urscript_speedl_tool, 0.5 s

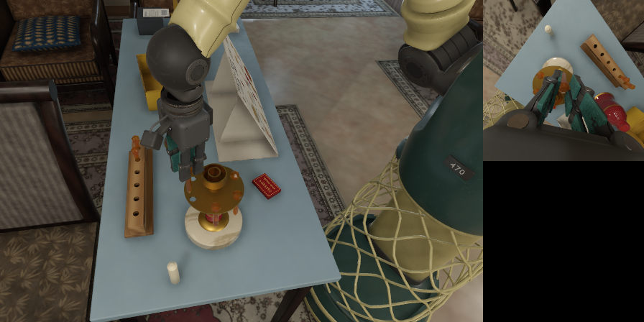R -71 474 390, -1 100 1, -62 -1 79, 17. Base. Camera 747, 6 76 65, 100 -7 0

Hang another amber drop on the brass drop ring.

speedl(in_tool([-0.003, -0.015, 0.008, 0.00, 0.01, 0.05]), a=5)
rq_move(254)
set_base([0.000, 0.000, 0.000])
